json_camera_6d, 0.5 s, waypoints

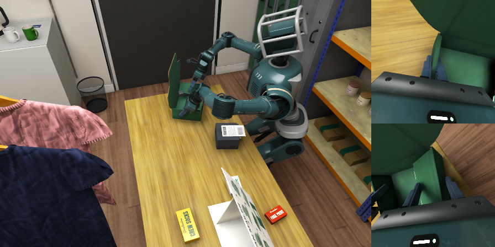R 33 -221 1685, -44 77 46, 15 -44 88, 61. L -21 -57 1542, -53 54 65, 16 -69 70, 9. Base. Camera 1884, -2 -71 -70
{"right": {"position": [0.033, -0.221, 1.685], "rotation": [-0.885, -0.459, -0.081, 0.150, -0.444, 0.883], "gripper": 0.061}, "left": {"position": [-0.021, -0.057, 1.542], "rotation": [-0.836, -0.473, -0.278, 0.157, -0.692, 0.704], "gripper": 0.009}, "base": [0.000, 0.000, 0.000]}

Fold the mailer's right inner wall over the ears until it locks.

{"right": {"position": [0.024, -0.218, 1.705], "rotation": [-0.855, -0.443, -0.268, 0.156, -0.714, 0.682], "gripper": 0.060}, "left": {"position": [-0.021, -0.056, 1.542], "rotation": [-0.835, -0.476, -0.276, 0.162, -0.692, 0.704], "gripper": 0.007}, "base": [0.000, 0.000, 0.000]}
